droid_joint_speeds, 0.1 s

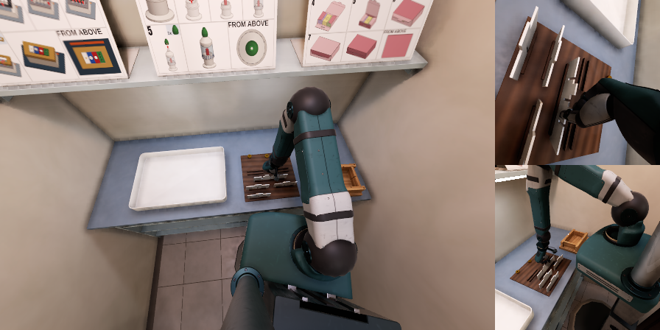R joints -18 59 116 -11 -60, 460 110 75, 10 -52 -85, 30 83 -47, 0, tips 33 36 125, 20 43 118, 5 36 71. Torso joints 870. Base. Camera 4 185 964, 47 9 -88, 18 -98 0

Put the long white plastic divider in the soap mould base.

[0.00, -0.29, 0.16, 0.13, 0.00, 1.00, 0.000, 0.000, 0.000, 0.000, 0.000, 0.000, 0.000, 0.000, 0.000, 0.000, 0.000, 0.000, 0.00]
